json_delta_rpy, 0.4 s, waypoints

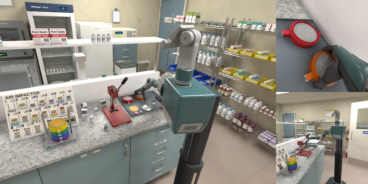R 81 -761 19, -1 2 -100, 72 -69 -2, 96, tips 12 -1 125, 30 109 119, 5 116 116, -20 111 115, -31 122 88. Base. Camera 370 620 789, -17 -88 -45, -99 16 5

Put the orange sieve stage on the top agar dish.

{"arm": {"position": {"x": 0.2, "y": -0.4, "z": 2.4}, "rotation": {"roll": 0.1, "pitch": 0.0, "yaw": 0.0}, "grip": 0.88, "thumb": {"thumb_x": 1.3, "thumb_y": 11.0, "thumb_z": 2.1}, "index": {"index_x": -0.3, "index_y": -2.8, "index_z": 0.4}, "middle": {"middle_x": 0.1, "middle_y": -4.6, "middle_z": 1.2}, "ring": {"ring_x": -0.6, "ring_y": -6.1, "ring_z": 2.0}, "little": {"little_x": 1.1, "little_y": 0.3, "little_z": -0.2}}}
